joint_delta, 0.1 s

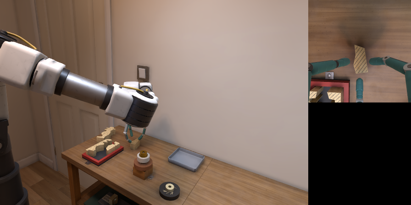R joints 62 36 -74 86 -116 77 -23, 577 -100 865, 15 9 -98, -32 -94 -13, 46, tips 0 -30 199, 26 15 199, -25 15 200. Torso joints 448. Base. Camera -67 -821 1394, 70 64 -31, 68 -73 4

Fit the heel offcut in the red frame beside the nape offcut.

R497500498500497496501501t500500500i500500500m500500500 B500500500
